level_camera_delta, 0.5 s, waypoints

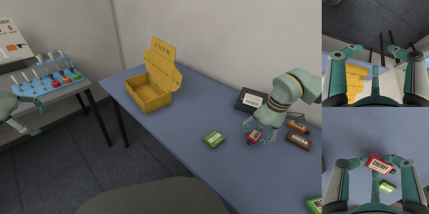R 382 477 353, 1 100 1, -73 1 -68, 38, tips 0 -27 146, 24 14 147, -23 13 146. L -426 369 320, 13 95 29, -97 18 -14, 67, tips 0 41 147, 36 -20 147, -36 -21 147. Base. Camera 520, 0 68 73, 100 0 0

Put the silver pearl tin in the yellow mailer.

R494501475499457500485t500509497i488493495m511495496 L500500500500500499499t500500500i500500500m500500500 B500500500
